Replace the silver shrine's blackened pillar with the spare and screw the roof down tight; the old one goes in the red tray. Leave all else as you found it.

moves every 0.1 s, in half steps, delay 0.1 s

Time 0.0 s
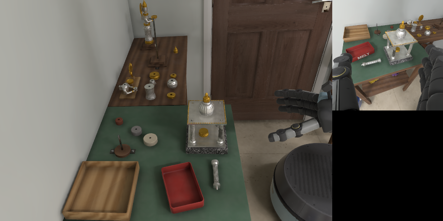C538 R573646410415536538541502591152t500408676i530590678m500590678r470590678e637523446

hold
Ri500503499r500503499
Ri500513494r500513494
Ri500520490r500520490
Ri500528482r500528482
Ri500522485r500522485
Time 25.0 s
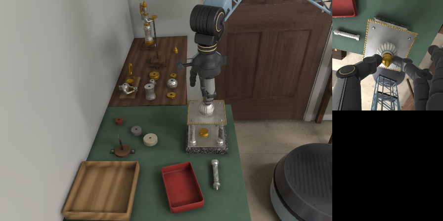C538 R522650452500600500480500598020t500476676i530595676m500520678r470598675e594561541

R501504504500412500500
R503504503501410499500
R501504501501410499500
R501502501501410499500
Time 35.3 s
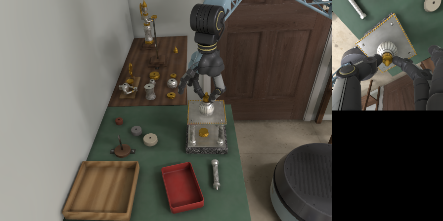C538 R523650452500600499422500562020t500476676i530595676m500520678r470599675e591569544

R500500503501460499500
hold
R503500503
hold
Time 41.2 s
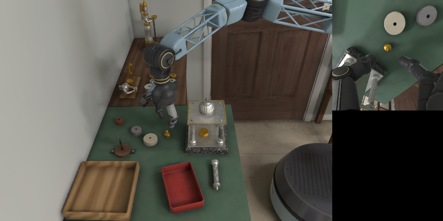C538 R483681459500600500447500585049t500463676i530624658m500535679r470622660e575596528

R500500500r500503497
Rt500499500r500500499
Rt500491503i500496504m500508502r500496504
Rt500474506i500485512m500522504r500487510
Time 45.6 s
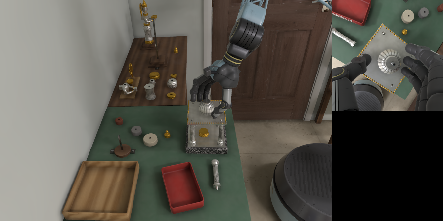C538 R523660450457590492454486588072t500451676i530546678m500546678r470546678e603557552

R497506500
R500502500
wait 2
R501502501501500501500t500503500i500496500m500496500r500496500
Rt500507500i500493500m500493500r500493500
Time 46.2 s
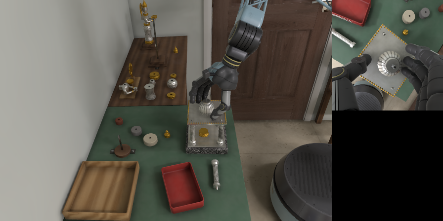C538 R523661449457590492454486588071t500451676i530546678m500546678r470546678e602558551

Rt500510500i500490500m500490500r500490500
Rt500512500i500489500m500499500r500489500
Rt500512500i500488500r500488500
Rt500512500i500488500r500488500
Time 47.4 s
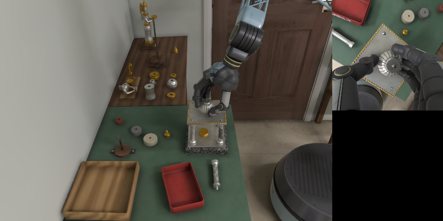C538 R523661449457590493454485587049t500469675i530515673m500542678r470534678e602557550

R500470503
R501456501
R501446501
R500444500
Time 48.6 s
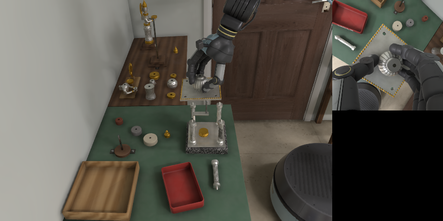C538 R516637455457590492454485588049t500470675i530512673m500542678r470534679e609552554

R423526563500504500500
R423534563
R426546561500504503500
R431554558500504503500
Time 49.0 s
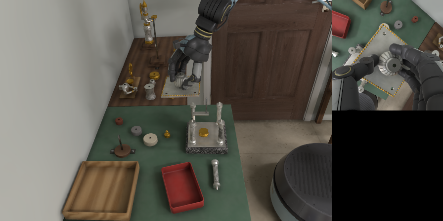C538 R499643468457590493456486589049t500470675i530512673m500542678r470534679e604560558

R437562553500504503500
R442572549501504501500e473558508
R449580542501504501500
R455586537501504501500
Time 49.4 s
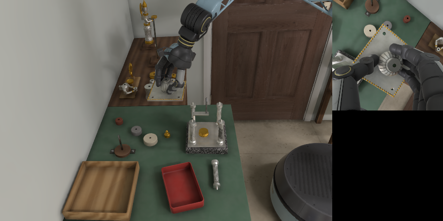C538 R485656480457590494459486590049t500470675i530512673m500542678r470534679e599571560

R464586532501504501500
R473586524
R484576515499502501500
R493560507
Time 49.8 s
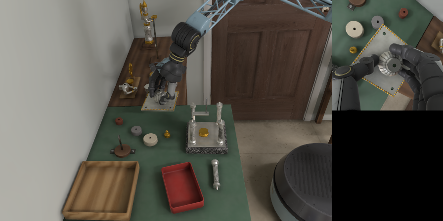C538 R478672486457590496461486591049t500470675i530512673m500542678r470534679e594582560

R499538501
R501516499
hold
hold
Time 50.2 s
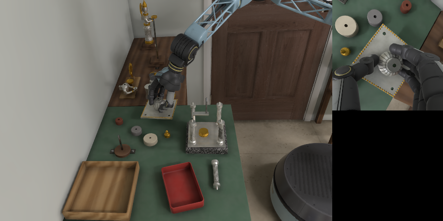C538 R476684488456590495461486591049t500470675i530512673m500542678r470534679e592587561

hold
hold
R501510499504500502500
R503526497508500503500
R503542495508500503500
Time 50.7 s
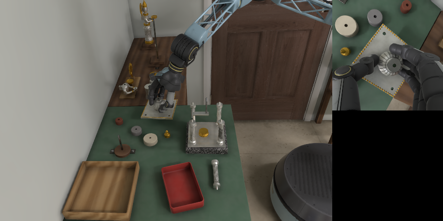C538 R476684488456590496461485591049t500470675i530512673m500542678r470534679e592587560

R503546497505500503500e488522492
R501540499
R500530500
R501518499
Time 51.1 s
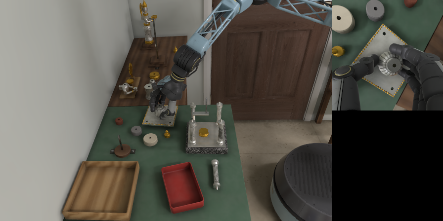C538 R476694487454589499462481590049t500470675i530512673m500542678r470534679e590591558

R503512500
R501504501
hold
hold
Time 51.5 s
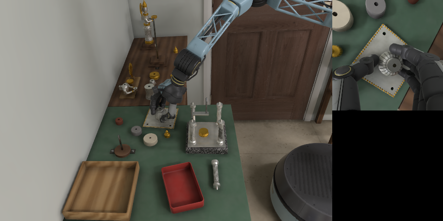C538 R476697487454589499462481590049t500470675i530512673m500542678r470534679e589593558

R500500500t500522493m500482497r500481495
R500498500t500508498m500494499r500493499
Rt500499500m500501500r500501500
R500496500i500501500
Rt500499500i500502500
R500494500m500501500r500500499
R501492499t500498500i500504501m500503500r500502500
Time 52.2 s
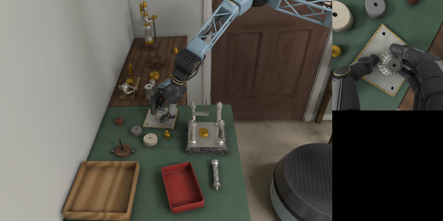C538 R476696487454589499462481590053t500467675i530513673m500544678r470537679e589592558

R503486500t500492500i500512502m500506500r500506499
R507470499t500486500i500521504m500509500r500509499
R513450499t500486500i500527504m500511500r500510499
R519434497i500522503m500507500r500506500
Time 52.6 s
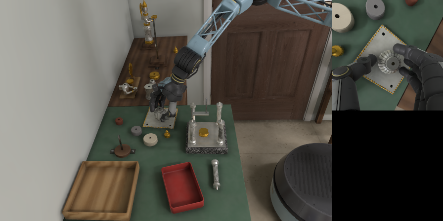C538 R477693487454589499462481590064t500462675i530523675m500549678r470542678e590590558

R523426496500500503500i500514501r500502500
R529418488498502507500i500507500m500499499e532446515
R537410481495504512500m500498500r500499500e539438516
R543406473495506515500m500497500e542434514
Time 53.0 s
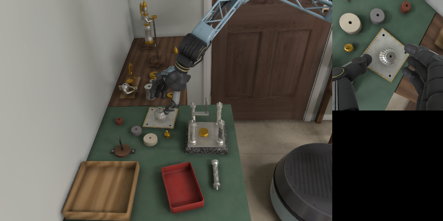C538 R481678486451587499463480591080t500452675i530545678m500555678r470548678e595580560

R544404471495506518500m500497500e545432511
R547406466493506519500m500497500e546432507
R549408467493506519500m500497500e548434506
R553410463493506522500m500497500e545438503
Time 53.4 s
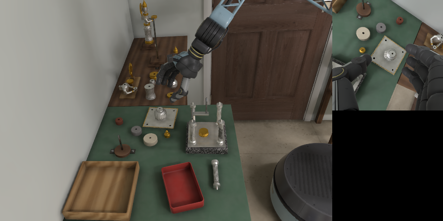C538 R490659480441580498469479593077t500452675i530546678m500552678r470547678e604566563

R556414461493506522500m500497500e545442503
R563420457493508525500m500497500e541450501
R568428453490508528500m500497500
R575442446490508533500
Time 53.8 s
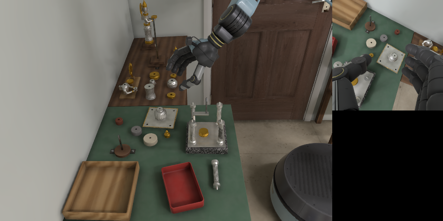C538 R502641472428570498477480595074t500452675i530546678m500549678r470547678e613554563

R581460444489510536500m500498500e502488487
R586486437489512536500e472510477
R587512436488512538500e444530461
R580536440489510536500e421546444
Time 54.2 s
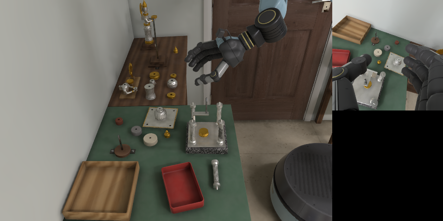C538 R518631461414550499489483598072t500452675i530546678m500547678r470547678e615550561

R574552445490510533500e407560428
R564568451491510529500e397574417
R559576455491510526500e397588405
R556586458493508525500e399600395
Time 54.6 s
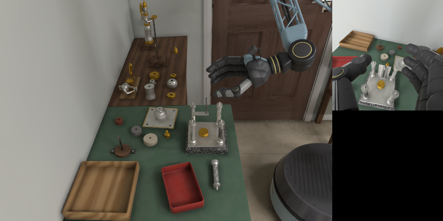C538 R533640450404529502499489599071t500452675i530546678m500547678r470547678e598561548

R555594459494508524500e403612388
R544582469496506520500e425602403
R528558480498506513500
R518538490499504508500
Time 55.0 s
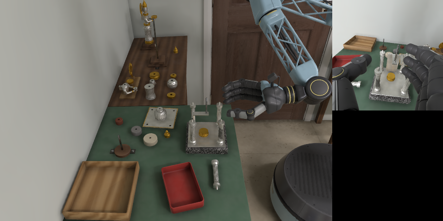C538 R544656442401513505504495600071t500452675i530546678m500547678r470547678e580581528

R515534490e483522451
R513534488498502504500e494470412
R513530488498504504500e506432374
R513526488498504507500e513426360
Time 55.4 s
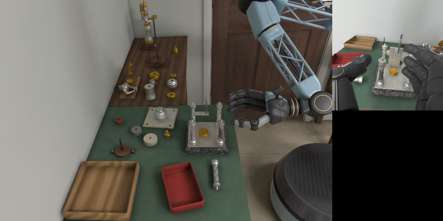C538 R547664440401509507506496600071t500452675i530546678m500547678r470547678e576585516

R512530489500504506500e517444362
R509534492498504504500e521462364
R509538489498504504500e522478368
R509540489498504504500e522492377
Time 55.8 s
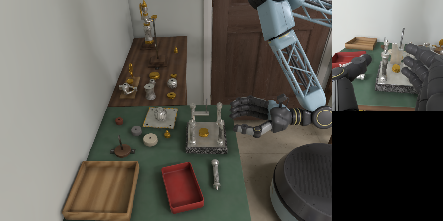C538 R549670438400504508508498600071t500452675i530546678m500547678r470547678e579574487

R508542491498504504500e521504385
R495540494e519510410
R485538498499504501500e512512438
R486524502e506508468
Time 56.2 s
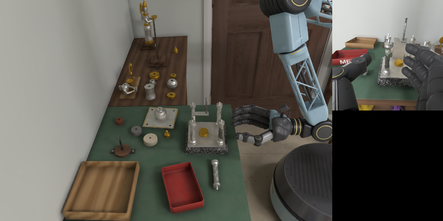C538 R550678436400500509509499600071t500452675i530546678m500547678r470547678e583574465

hold
hold
hold
R487512503t500502500i500498500m500498500r500498500e505500485
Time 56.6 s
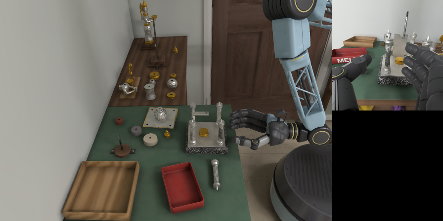C538 R549681436401499510510500599071t500452675i530546678m500547678r470547678e584575460

R473522505t500505500i500495500m500494500r500494500e510500469
R458524507t500509500i500491500m500491500r500491500e515494463
R453516507t500511500i500489500m500489500r500489500e518488466
R457506506t500512500i500488500m500488500r500488500e512486484
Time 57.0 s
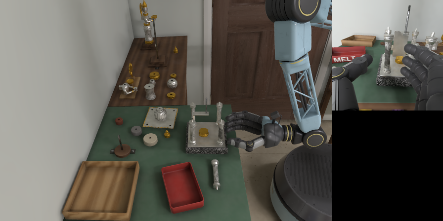C538 R544685437401499510510500599063t500455675i530542678m500542678r470542678e585575455

R470500502t500511500i500489500m500489500r500488500
R484500503500500497500t500504500i500498500m500498500r500498500
Rt500514496i500493498m500492498r500493498
Rt500501500i500498500m500497500r500498500
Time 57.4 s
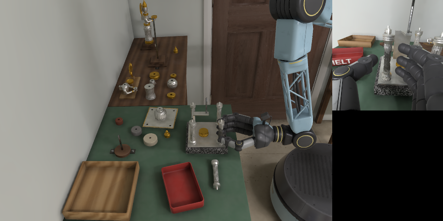C538 R537685438401500510510500599040t500467675i530530678m500530678r470530678e587574454

Rt500502500i500499500m500498500r500498500
Rt500507499i500496500m500496499r500495499
Rt500500501i500499500m500498500r500498500
Rt500502501i500496500m500496500r500496500
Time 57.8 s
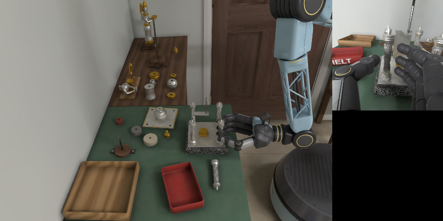C538 R537685438401500510510500599032t500472675i530528677m500527678r470528678e587573454

Rt500501502i500497501m500497501r500497501
Rt500503501m500496501
Rt500504500i500496500m500496500r500496500
Rt500505500i500495500m500495500r500495500
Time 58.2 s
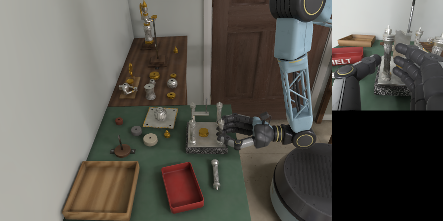C538 R537685438401500510510500599025t500474676i530524678m500523678r470523678e587573454

Rt500505500i500495500m500494500
Ri500495500m500495500r500496500
Rt500505500i500495500m500495500r500495500
Rt500499500i500495500m500499500
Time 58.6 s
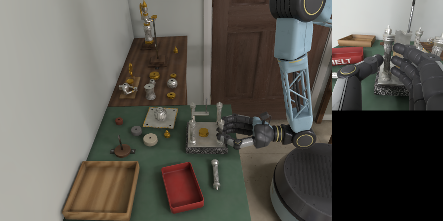C538 R537685438401500510510500599015t500479676i530519678m500518678r470519678e587573454

Rt500499500i500495500r500500501
Rt500507497i500497499m500495498r500497499
Rt500516494i500495497m500492497r500494497
R500498500t500521491i500492496m500489496r500490496
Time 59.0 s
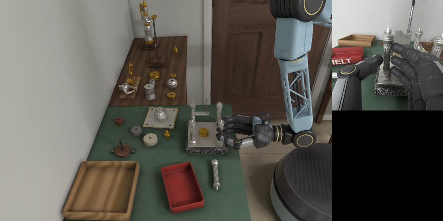C538 R537685438401500510510500599015t500478676i530516679m500517678r470517679e587573454

R500492500
R501484501i500491497
R503472500t500518493m500489496
R501462501
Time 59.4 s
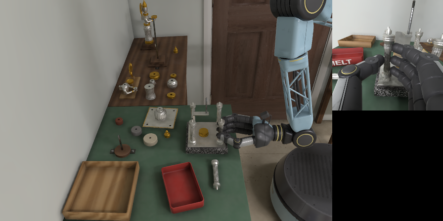C538 R537684438401500510510500599012t500481675i530516678m500516678r470516678e587572454

R501456501
R500452500
R497446497503496497500
R493442493507492493500
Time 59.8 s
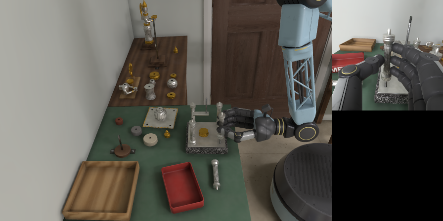C538 R537676438401500510510500599011t500481675i530516678m500516678r470516678e591564457

R481460482518480484500
R469488471528470475500
R462504467536462468500
R462508464537460467500
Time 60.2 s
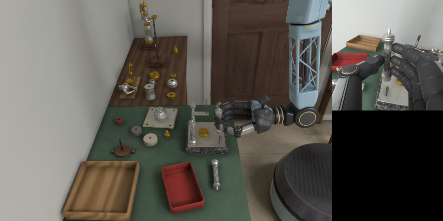C538 R534668435400507501500491600011t500481675i530516678m500516678r470516678e599549462

R462506464535460467500
R462508464535462467500
R462508467535464467500e537450539
R464508465533464468500
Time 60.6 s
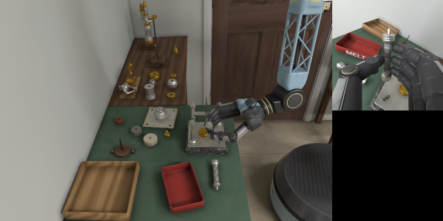C538 R525671426409534478466468589011t500481675i530516678m500516678r470516678e608536469

R461508465533464468500
R462508464533464468500e516482524
R462504464533464468500
R462506464533464468500
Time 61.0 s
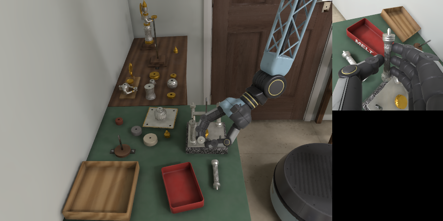C538 R518674418426559468439460568011t500481675i530516678m500516678r470516678e612530474

R463506461532464469500
R463510461532464469500
R462508464532464469500
R464508462533466471500
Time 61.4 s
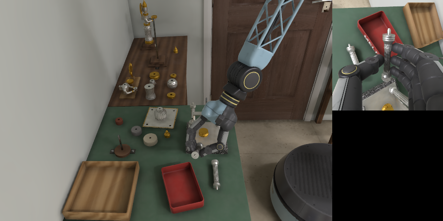C538 R512675411446578467419462544011t500481675i530516678m500516678r470516678e611532472

R463510461533466471500
R464512460533466471500
R465510464531468472500
R469510466528470475500
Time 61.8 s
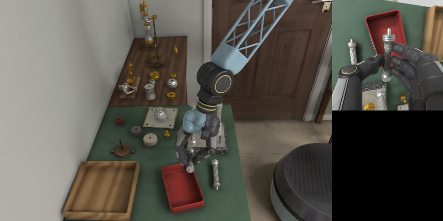C538 R504678403475594479403476510011t500481675i530516678m500516678r470516678e603544463

R471510467525472477500
R473512470524476479500
R479520476519482483500
R488534484513486488500
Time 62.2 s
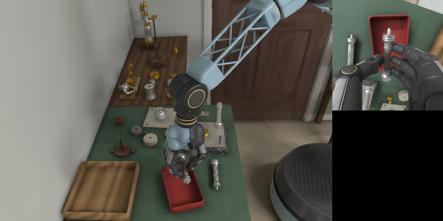C538 R498680396495600494401494487011t500481675i530516678m500516678r470516678e593563453

R495532494
R499516499
hold
hold
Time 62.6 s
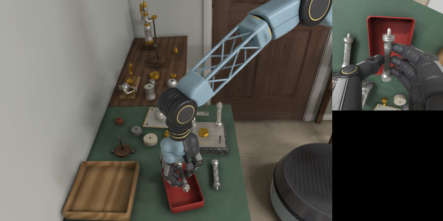C538 R496686394500600500402500481011t500481675i530516678m500516678r470516678e589573449

R500514500
R501528501500502500500
R504546502
R504552502
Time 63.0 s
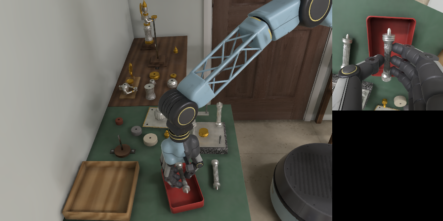C538 R496689394500600500402500481011t500481675i530516678m500516678r470516678e588574448

R503550500
R500538500
R500526500
R501516501
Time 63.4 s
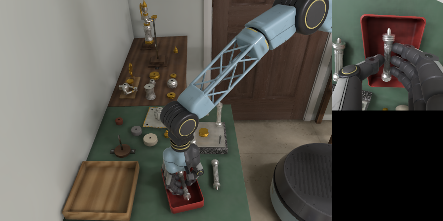C538 R497698394500600500402500482011t500481675i530516678m500516678r470516678e587579447

R501506501r500490496
hold
hold
R500500500
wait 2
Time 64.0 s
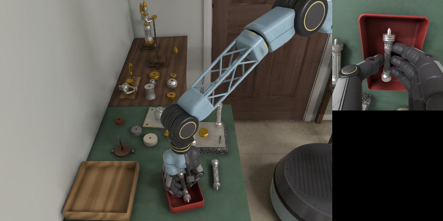C538 R497700394500600500402500482011t500481675i530516678m500516678r470516678e586580447

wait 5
Rt500512495i500493497m500493497r500493497
Rt500504499i500498499m500498499r500498499
Rt500499500i500501500m500501500r500501500
hold
Rt500499500i500501500
Rt500499500m500501500r500501500
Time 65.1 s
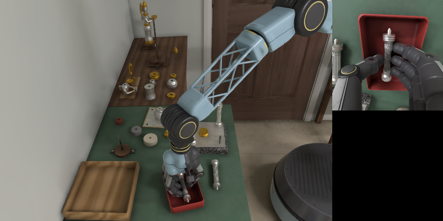C538 R497700394500600500402500482015t500480676i530518678m500518678r470518678e587580447

Rt500497500i500502500m500502500r500502500
Rm500502500r500502500
Rt500496500m500502500
hold
